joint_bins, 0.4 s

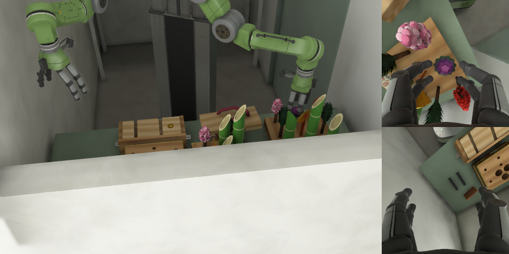R joints -5 6 72 35 118 151 41, 564 -153 304, 0 0 -100, 14 99 0, 126, tips 18 -74 147, 18 74 147, -18 74 147, -18 -74 147. L joints 80 -14 41 69 41 -119 -47, 149 565 80, 0 -1 -100, -99 12 0, 52, tips 18 34 146, 18 -34 147, -18 -34 147, -18 34 147. Torso joints 805. Base. Camera 1433 644 1188, -66 -27 -70, -35 94 -3

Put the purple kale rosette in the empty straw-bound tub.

128 128 128 128 128 128 128 255 128 128 128 128 128 128 128 128 128 128 128 128 128 133 116 123 118 146 118 84 128 123 128 128 135 127 128 135 127 128 121 127 128 128 128 128
